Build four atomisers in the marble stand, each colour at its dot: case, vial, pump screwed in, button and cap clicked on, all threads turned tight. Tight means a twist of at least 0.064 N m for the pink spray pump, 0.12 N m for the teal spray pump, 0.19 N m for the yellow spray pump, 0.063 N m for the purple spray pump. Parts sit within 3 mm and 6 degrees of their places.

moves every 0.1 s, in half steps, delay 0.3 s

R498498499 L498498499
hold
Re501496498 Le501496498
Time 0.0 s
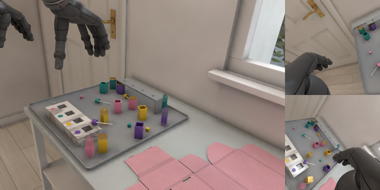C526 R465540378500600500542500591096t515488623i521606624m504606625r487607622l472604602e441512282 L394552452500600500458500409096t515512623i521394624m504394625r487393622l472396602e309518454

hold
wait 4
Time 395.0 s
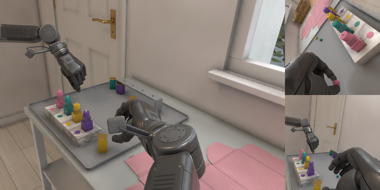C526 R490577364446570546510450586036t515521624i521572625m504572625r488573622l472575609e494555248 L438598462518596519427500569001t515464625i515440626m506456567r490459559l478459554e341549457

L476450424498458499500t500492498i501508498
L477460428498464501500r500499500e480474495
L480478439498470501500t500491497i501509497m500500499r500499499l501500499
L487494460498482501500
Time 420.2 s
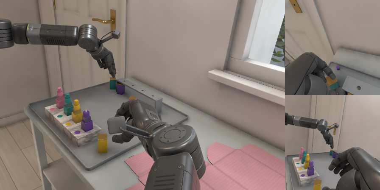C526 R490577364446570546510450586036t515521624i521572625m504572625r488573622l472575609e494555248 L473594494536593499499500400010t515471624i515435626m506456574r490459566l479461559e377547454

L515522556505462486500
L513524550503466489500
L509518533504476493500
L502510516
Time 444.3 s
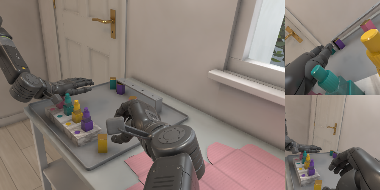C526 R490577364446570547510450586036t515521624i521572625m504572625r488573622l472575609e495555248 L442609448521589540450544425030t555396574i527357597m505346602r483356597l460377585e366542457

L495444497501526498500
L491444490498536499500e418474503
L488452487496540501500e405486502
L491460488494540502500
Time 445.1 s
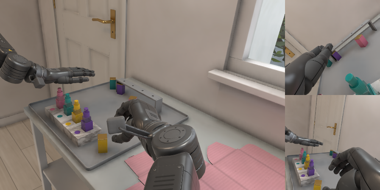C526 R490577364446570547510450586036t515521624i521572625m504572625r488573622l472575609e494555248 L441597446529590531431542441030t555396574i527357597m505346602r483356597l460377585e348534457

L492466486495540505500
L493464483495542505500
L493466483495542505500e463488485
L493464481496540507500e472490489
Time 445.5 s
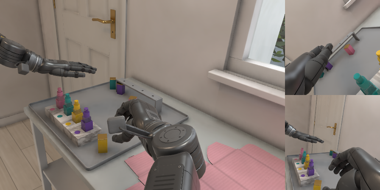C526 R490577364446570547510450586036t515521624i521572625m504572625r488573622l472575609e494555248 L440590443533593518416538461030t555396574i527357597m505346602r483356597l460377585e334531455

Re500500500 L492466479498540507500e479486491
L492470477497540505500e490486492
L491482475497536505500e495492495
L493490483499524504500
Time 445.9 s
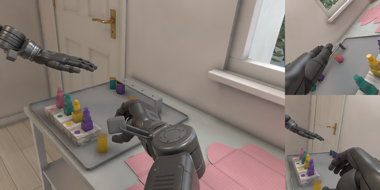C526 R490577364446570546510450586036t515521624i521572625m504572625r488573622l472575609e494555248 L439584439532594507407533484030t555396574i527357597m505346602r483356597l460377585e326529453

hold
hold
hold
hold
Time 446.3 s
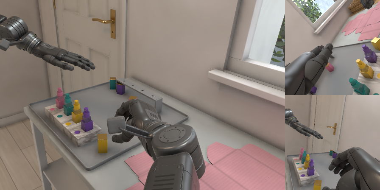C526 R490578364446570546510450586036t515521624i521572625m504572625r488573622l472575609e495555248 L438580435530595499405530505030t555396574i527357597m505346602r483356597l460377585e325527452

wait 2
Lt511507504i498505505m499507506r500501502
Lt523532521i494516516m499548524r500520516l501508508
Lt514562538i491527521m500592507r504573519l506540520
Lt478584545i491526518m502594466r507598484l515575502
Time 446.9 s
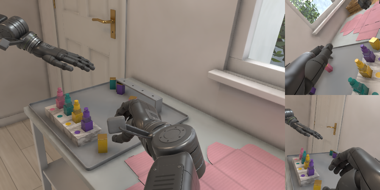C526 R490577365446570546510450586036t515521624i521572625m504572625r488573622l472575609e495555248 L438580435529596498405529506030t556397574i527357597m505347602r483356597l460377585e325527452

Lt441584529i494522512m502555454r506573453l517570467
Lt447554511r503529455l505539459
Lt469528498m501503492l506508473
Lt489510497m501501494r500501493l504500494
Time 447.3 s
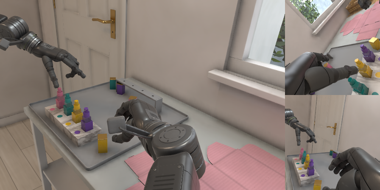C526 R490577365446570546510450586036t515521624i521572625m504572625r488573622l472575609e494555248 L438580435529596498405529506030t571456613i518382618m504441609r487431614l473422604e325527452

L500496500t495498500i500502501m500500495r500500496l502500496
L514488513506502500500t498489501i500507501
L528482528515506502500t499485501i500512501
L547486545526510505500t500488500i500512500
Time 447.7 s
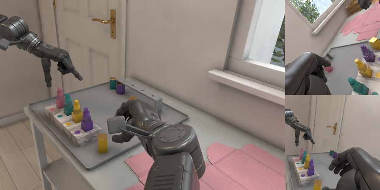C526 R490577365446570546510450586036t515521624i521572625m504572625r488573622l472575609e494555248 L438580435529596498405529506070t516511623i515396624m506457576r490460568l478462562e325527452

L557496557535512507500t500490500i500511500
L562504562539514506500t500489500i500511500e573472510
L558510561540514504500t500488500i500511500e570478506
L552516557539514500500t500490500i500511500e563484504
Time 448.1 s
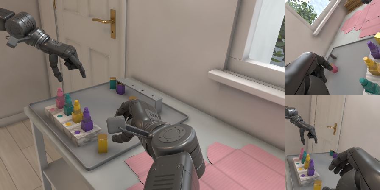C526 R490577364446570546510450586036t515521624i521572625m504572625r488573622l472575609e494555248 L444578441527596508404526514047t515495625i515411625m506456575r490460566l479461560e330524453

L549520553539514500500t500501500i500501500e556508508
L547522552539516498500t500496499i500506499m500500498r500499498l500499499e548522510
L545526552539516498500t500498500i500504500m501500500r500499500l500499500
L545530552538518494500t500496500
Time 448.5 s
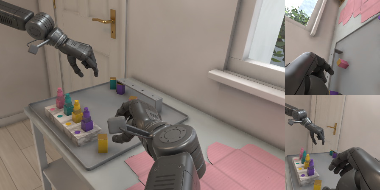C526 R490577365446570546510450586036t515521624i521572625m504572625r488573622l472575609e494555248 L454580452526593528405519527029t515483625i515423626m506456575r490460566l479461560e344520454

L542536549538518494500i500502500m500500501r500500501
L539544548537518492500t500493499i500507499m500500498r500500498l501500498
L537548548535518493500t500499500i499500500m499500500r500501500l501501500
L533556545535518491500i500498500r500500501
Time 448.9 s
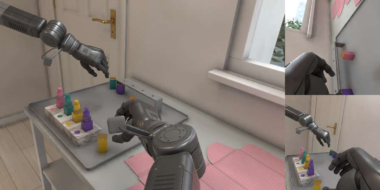C526 R490577364446570546510450586036t515521624i521572625m504572625r488573622l472575609e494555248 L465585464532581549410511542024t515480625i515427626m507456574r490459566l478460559e353523456

L528562542532518489500t500502500m500500501r500500501
L516560531527516491500
L510548522521512492500
L503526510
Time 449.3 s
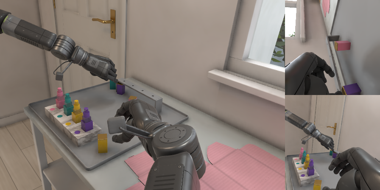C526 R490577364446570546510450586036t515521624i521572625m504572625r488573622l472575609e494555248 L473595474543566562416503555021t515478624i515428625m506456574r490460566l479461559e360532457

hold
hold
hold
hold
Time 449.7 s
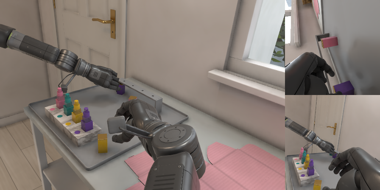C526 R490577365446570546510450586036t515521624i521572625m504572625r488573622l472575609e494555248 L475603478549557566420499560022t515479624i515428625m506456574r490460566l479461559e361545458

L510506508500488500500
L521514515500474500500
L524518519500468500500
L518512520502470499500
L511506520502480499500
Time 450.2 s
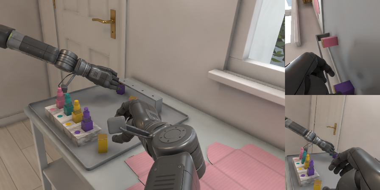C526 R490577364446570546510450586036t515521624i521572625m504572625r488573622l472575609e494555248 L475603478548557567419500559022t515479624i515428625m506456574r490460566l479461559e361546457

L509504518499486498500
L507502517
L506502513
hold
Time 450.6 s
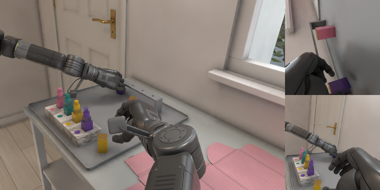C526 R490577364446570546510450586036t515521624i521572625m504572625r488573622l472575609e494555248 L479607482534557575409499542022t515479624i515428625m506456574r490460566l479461559e366555456

hold
Lt500495500i500504500
L500498508501498502500
Li500504500
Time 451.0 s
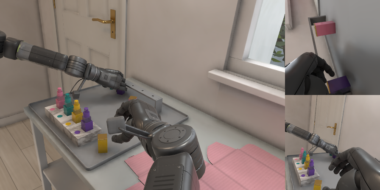C526 R490577364446570547510450586036t515521624i521572625m504572625r488573622l472575609e494555248 L480607484533557575408500540022t515479624i515428625m506457573r490460566l479461559e368556455

Lt500496500i500504500
L498500509i500504500
Lt500497500i500504500
Lt500497499i500504499
